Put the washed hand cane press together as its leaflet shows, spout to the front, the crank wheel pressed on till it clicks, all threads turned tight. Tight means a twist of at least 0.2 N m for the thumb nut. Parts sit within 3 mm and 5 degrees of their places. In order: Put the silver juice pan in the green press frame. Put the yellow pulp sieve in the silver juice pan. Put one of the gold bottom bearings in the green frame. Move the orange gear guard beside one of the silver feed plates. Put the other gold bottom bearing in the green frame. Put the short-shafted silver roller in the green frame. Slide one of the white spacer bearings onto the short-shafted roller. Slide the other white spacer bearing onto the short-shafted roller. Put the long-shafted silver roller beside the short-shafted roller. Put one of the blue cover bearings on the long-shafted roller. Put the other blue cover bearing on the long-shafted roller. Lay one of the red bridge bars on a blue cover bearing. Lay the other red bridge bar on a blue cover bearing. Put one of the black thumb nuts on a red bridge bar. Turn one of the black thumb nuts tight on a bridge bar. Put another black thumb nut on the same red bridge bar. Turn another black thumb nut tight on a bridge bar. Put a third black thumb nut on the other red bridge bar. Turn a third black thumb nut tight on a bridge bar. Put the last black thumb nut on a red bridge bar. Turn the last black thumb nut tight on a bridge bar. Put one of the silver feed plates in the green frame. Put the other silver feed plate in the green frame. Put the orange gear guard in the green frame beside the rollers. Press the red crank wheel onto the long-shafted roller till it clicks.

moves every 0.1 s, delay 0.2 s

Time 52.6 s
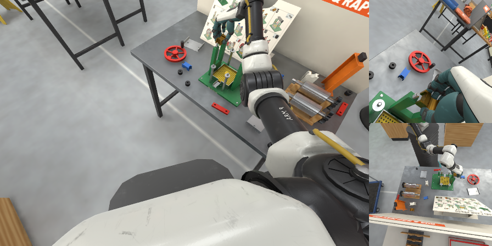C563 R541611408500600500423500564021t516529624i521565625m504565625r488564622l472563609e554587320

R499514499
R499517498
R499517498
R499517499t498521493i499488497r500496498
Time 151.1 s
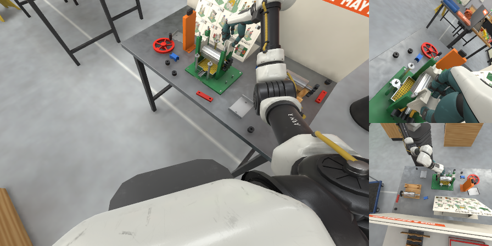C563 R550610402498600501421498561020t516530624i521566625m504565625r488564622l472564609e564592316

R499517499
R499515499
R499513498
R499509498
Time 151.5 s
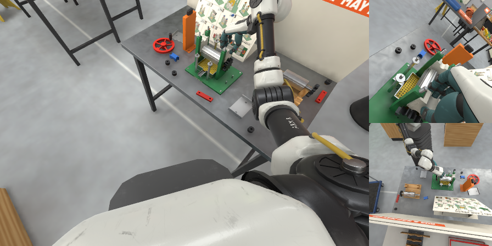C563 R550619402498600501421498561020t516530624i521566625m504565625r488564622l472564609e564595314

R499504498
hold
hold
hold
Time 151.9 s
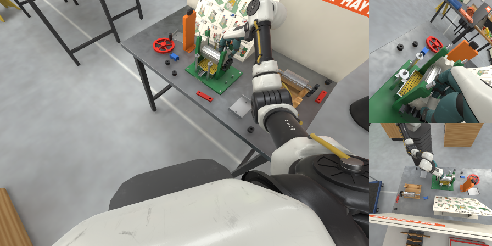C563 R550624402498600501421498561020t516530624i521566625m504565625r488564622l472564609e564597312

Rt499510497i500493498m500497499r500498499
Rt501500500i500499500m500499500r500499500
Rt500498500i500502500m500502500r500502500l500502500
Rt500496500i500504500m500505500r500505500l500505500
Rt499493500i500507500m500508500r500507500l500511500
Rt499492500i500507500m500506500r500508500l500510500
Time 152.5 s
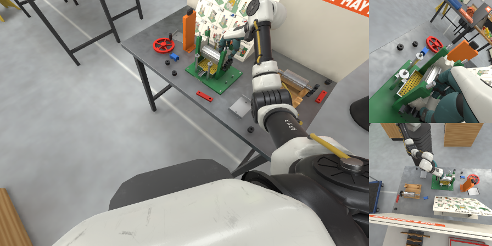C563 R550624402498600501421498561023t516528624i521567625m504566625r488564622l472564609e564597312

R500498499t499495500i500503500
Rl500503500
R500490499
R499477499
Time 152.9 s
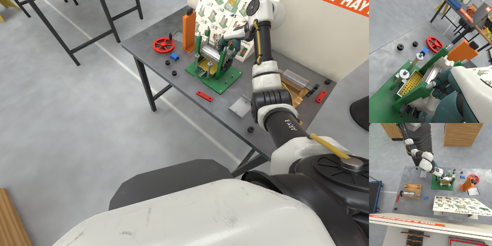C563 R550624402498600501421498561038t515521624i521574625m504573625r488573622l472575609e564597313

R499466498
R499460498
R501459498500501500500
R504463498500503500500
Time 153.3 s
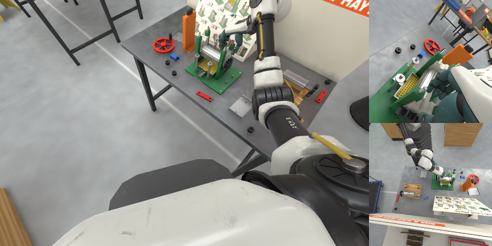C563 R550616402498600501421498561038t515521624i521574625m504573625r488574622l472576609e564594314

R514474496499508500500t500487500i500512500m500513500r500513500l500512500
R529489493499516500500t500481500i500519500m500519500r500519500l500516499
R542502490500522500500r500516500
R549510489500526500500t500490500r500509500
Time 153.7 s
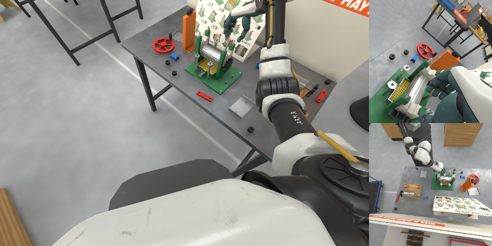C563 R553601401498600501425498566042t515519624i521576625m504576625r488576622l472578610e566589317

R551514489500528500500i500502500l500503499
R550516489500529500500
R550516488499529500500
R551517488499529500500
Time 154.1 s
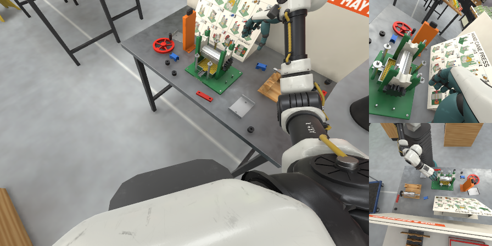C563 R574605398499600501455498589076t515501624i521592625m504592625r488593622l472592608e582594306

R551518489500528499500
R552518489500529499500
R551517489500529500500
R552518488499529500500
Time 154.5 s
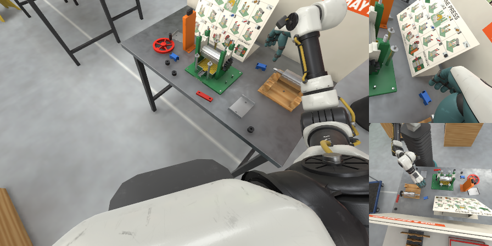C563 R597614393499600501497499600076t515501624i521592626m504592625r488593622l472594608e596594294

R552518488499529499500
R551517489500529499500
R546515490500526499500
R539512491499522499500
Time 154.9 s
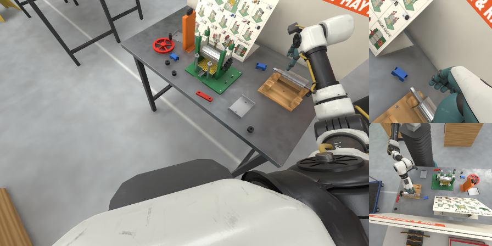C563 R620622389499600500540500592076t515501624i521592626m504592625r488593622l472594608e602593288

R526507494499515500500
R510502497500506500500
hold
R498498498500500499500
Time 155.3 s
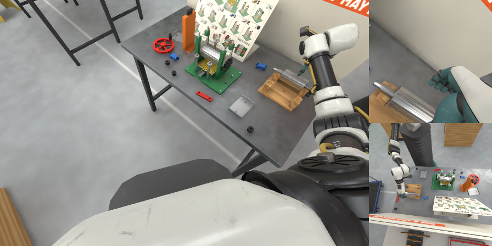C563 R637628386499600500567501574076t515501624i521592626m504592625r488593622l472594608e600593290

hold
hold
R498511499
R498525499
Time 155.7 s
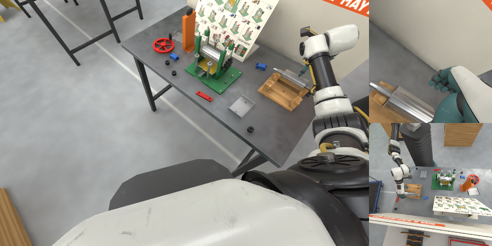C563 R638628386500600500568500573076t515501624i521592626m504592625r488593622l472594608e600593290

R498533499
R498533499
R498531499
R498526498
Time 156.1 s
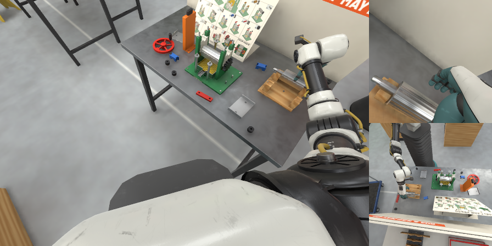C563 R637638386500600500568501573076t515501624i521592626m504592625r488593622l472594608e597596290

R499513498501501499500
R499503498
hold
hold
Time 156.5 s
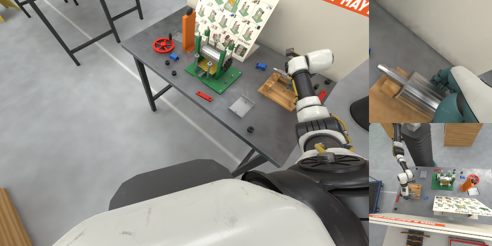C563 R637650386500600500569500573076t515501624i521592626m504592625r488593622l472594608e593600290

Rt500507500i500495500m500494500r500495500l500495502
Rt500514500i500489500m500488500r500489500l500489502
Ri500489500m500488500l500488501
Rt500512500i500489500m500488500r500489499l500489500
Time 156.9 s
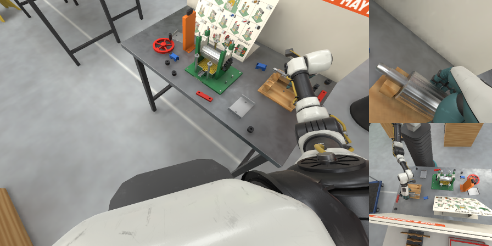C563 R637650386500600500569500572070t515504624i521590626m504589625r488591622l472591609e593600290

Rt500510500i500488500m500488500r500488500l500491499
Rt500509500i500489500m500499500r500488500l500502500
Rt501507499i500497499m500499499r500499500l500499500
Rt502527494i500490498m500496498r500496499l500498500
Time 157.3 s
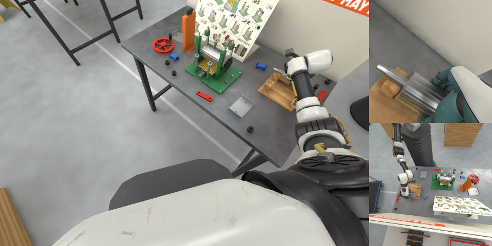C563 R637650386500600500569500573047t515515625i521577626m504577626r488579622l472579609e593600290

R498497498500500500500t504542486i499481495m500489497r500493498l500498500
Rt504544483i499476494m500487497r500493498l500497500
Rt505545482i499473493m501484496r500492498l500496500
hold
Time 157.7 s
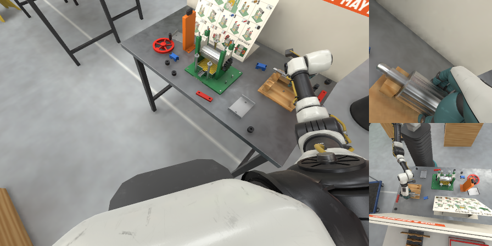C563 R637650386500600500568500573044t515519624i521577625m504578625r487579622l472581609e593600290

R499494499r501493499l501495500
R499487499
R499479499l501495501
R500469499
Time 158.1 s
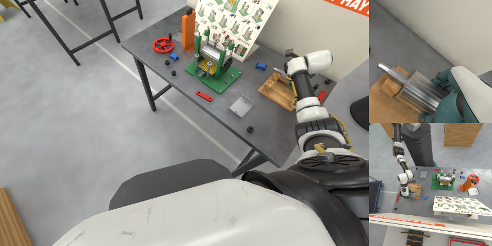C563 R637650385500600500568500573043t515519624i520576625m504577625r487579622l472580609e593600290

R499463498
R498459498t502545482r500493499l500498500
R499464499
R500476500
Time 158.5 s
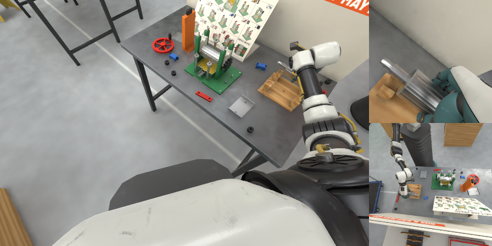C563 R636641385500600500569500573043t518519624i520577625m504577625r488578622l472578610e596598288

Rt500544482l501498500
hold
hold
hold
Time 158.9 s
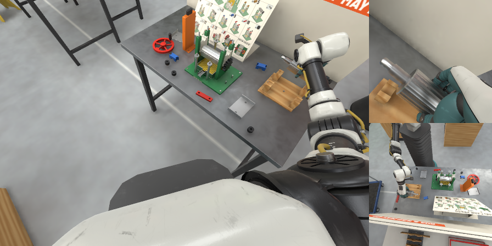C563 R637635385500600500569500573043t518519624i520577625m504577625r487578622l472578609e598595288

Rt499544482i500474493
R498491497
R499491496
R499491497
hold
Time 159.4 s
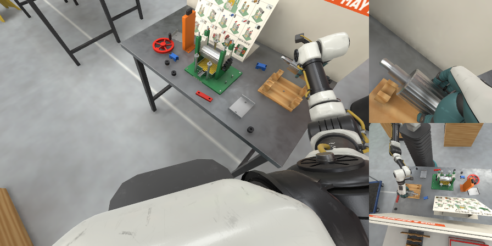C563 R636635385500600500569500573043t517519624i520576625m504577625r487578622l473578609e598595288

Rt499544482
hold
R495488499
R486478502499501500500
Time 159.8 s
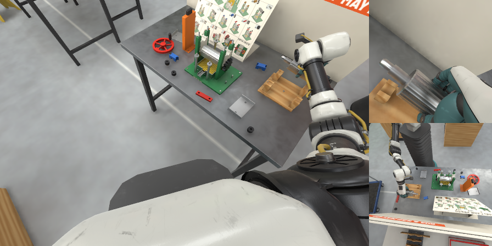C563 R636634385500600500569500573043t517519624i520576625m504577625r487578622l473578609e599595288

R474469508499502501500t499543483r501493498l501498500
R459465513499502502500
R449466516498502503500
R444467519497502502500
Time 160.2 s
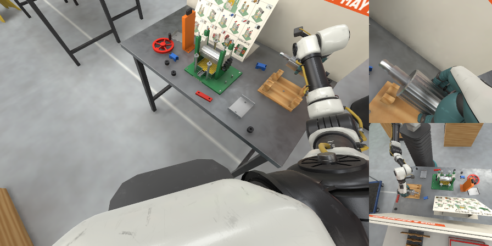C563 R631629387499600499570501572043t516519624i520576625m504577625r487579622l472579609e596595291

R443469519497501502500i500475494r501493499
R441472519498500502500
R441473518498499501500
R441474517
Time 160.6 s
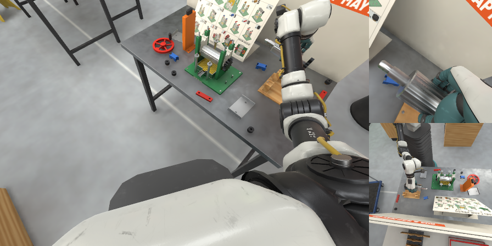C563 R608617395495600496572507569043t515519624i521576625m504577625r488579622l473579609e580596305

R440475517499498500500
R439476517498498500500t500542484i499476494r500493499l500497500
R439477516499497499500
R439478514500497498500
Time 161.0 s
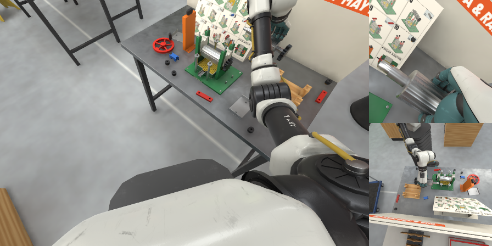C563 R583609403494600493570509570043t515519624i521576625m504577625r488579622l473580609e559593316

R439480512500497497500
R438482511501497497500
R444488509502496497500
R458497505502497497500
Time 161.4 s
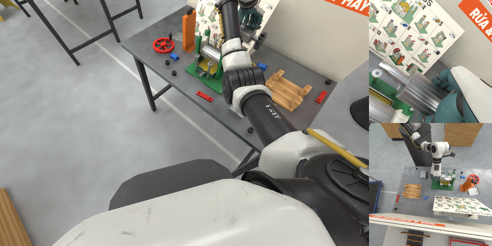C563 R557603410497600491568509573043t515519624i521576625m504577625r488579622l473580609e539584321

R476506502
R491514500501500499500
R499514498
R500505497
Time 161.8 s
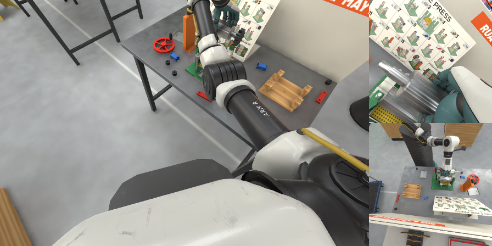C563 R539604413501600493565505576043t515519624i521576625m504577625r488579622l473580609e527581321

hold
R498491498
Rl499496500
R499494498
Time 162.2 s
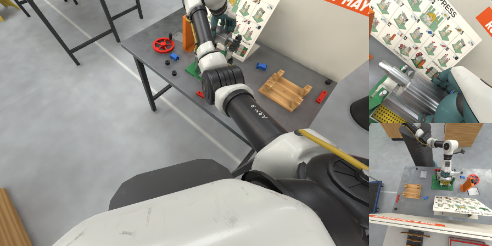C563 R538610413501600493565505576043t515519624i521576625m504577625r488579622l473580609e527584320

R499495499500502500500
R499498499500503500500
R499501499
R499504498
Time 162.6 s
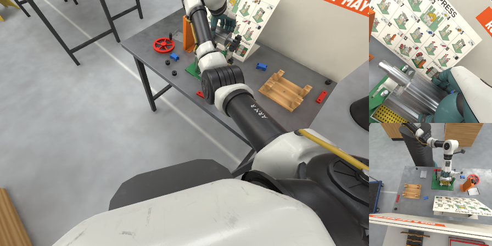C563 R538610413501600493566505575043t515519624i521576625m504577625r488579622l472579609e527583320

R500505498
R500505498
R500505498
R499505497
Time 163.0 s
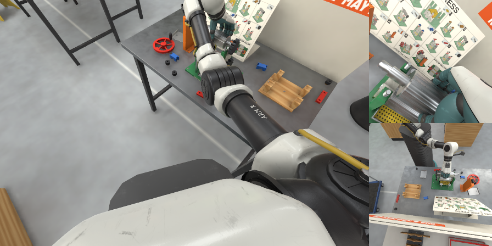C563 R538615414501600493567505574043t515519624i521576625m504577625r488579622l472579609e527584320

R499505497
R499504498
R499503498
R500501498
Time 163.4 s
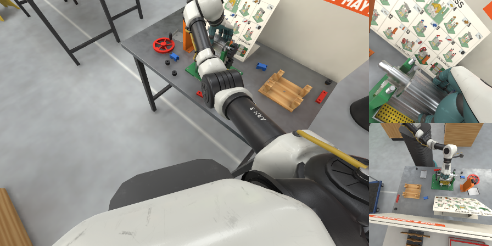C563 R538620413501600493567505574043t515519624i521576625m504577625r488579622l472579609e527586319

hold
Rl500495500
R499492498
hold
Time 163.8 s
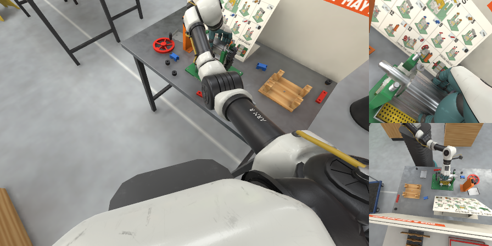C563 R538624413501600493567505574043t515519624i521576625m504577625r488579622l472579609e527587318

hold
R499493498
hold
hold
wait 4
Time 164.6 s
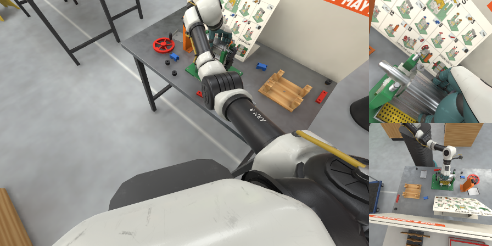C563 R538624413501600493567505574043t515519624i521576625m504577625r488579622l472579609e527587318

hold
hold
hold
hold
hold
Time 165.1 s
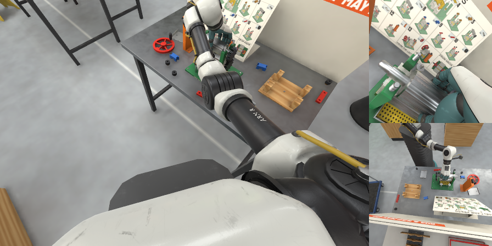C563 R538624413501600493567505574043t515519624i521576625m504577625r488579622l472579609e527587318

hold
hold
hold
hold
hold
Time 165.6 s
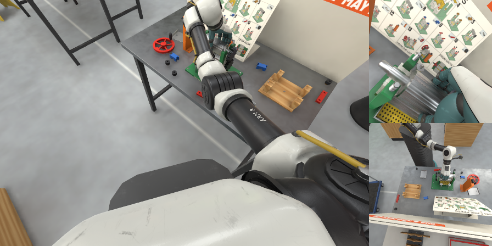C563 R538624413501600493567505574043t515519624i521576625m504577625r488579622l472579609e527587318

hold
hold
hold
hold
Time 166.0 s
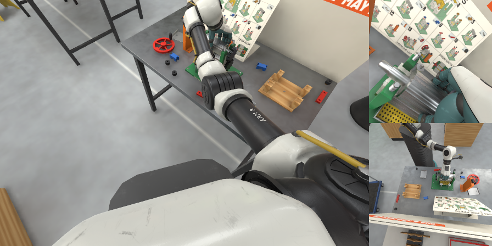C563 R538624413501600493567505574043t515519624i521576625m504577625r488579622l472579609e527587318

hold
hold
hold
hold
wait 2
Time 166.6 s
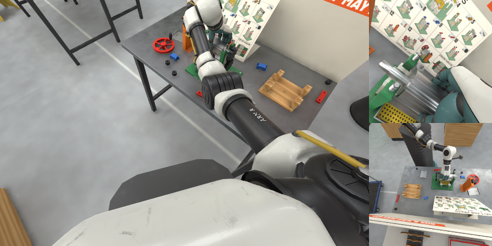C563 R538624413501600493567505574043t515519624i521576625m504577625r488579622l472579609e527587318

Rm500485495l501495501
hold
hold
Rl501497500
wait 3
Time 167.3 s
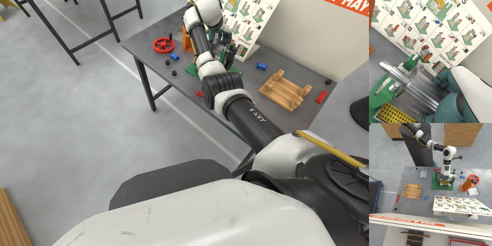C563 R538624413501600493567505574043t515519624i521576625m504577625r488579622l473579609e527587318

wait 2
R499497498t500538487i500478495m501486496r501494499l500497500
Rt499518496i500490498m500494498r500497500l500499500
Rt500499500i500501500m500501500r500501500l500501500
Rt500498500i500503500m500503500r500503500l500502500
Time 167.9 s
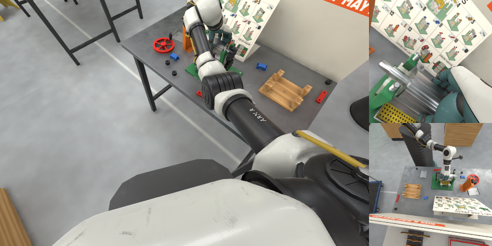C563 R538624414501600493567504574043t515519624i521576625m504577625r488579622l473579609e527587318

Rt500496500i500504500m500504500r500505500l501502500
Rt500487500i500512500m500512500r500512500l501509500
Rt500483499i500517499m500517499r500513500l500510499
Rt500488499i500512499m500512499r500507500l500506500
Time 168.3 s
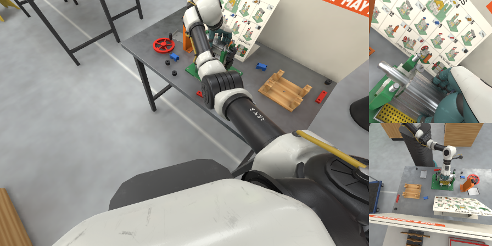C563 R538623414501600494567504574050t515515624i521580626m504580626r488582622l473581609e527587319

R500500498t500497500i500502500m500502500r500500499l499503499
Ri500496500m500496500
hold
R499491498
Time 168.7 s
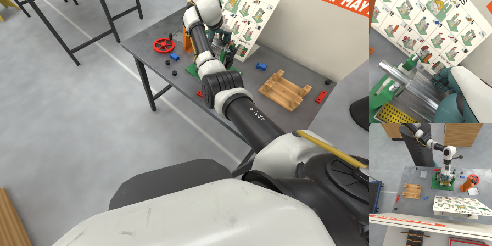C563 R538623414501600493567504574078t515501624i521594625m504594625r488592622l473590609e527587319

R499480498t500501500
R499470499
R499467499
R498468497500501500500
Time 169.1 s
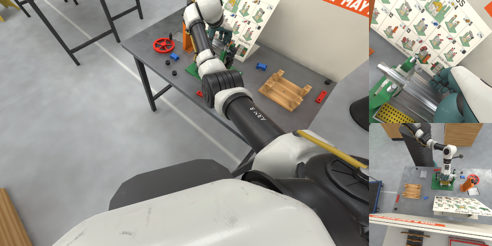C563 R538620414501600493567505574073t515503624i521590625m504591625r488590621l472592608e527586320

R496472495500502500500
R489480491500504500500
R483487486500506500500
R485492488500505500500
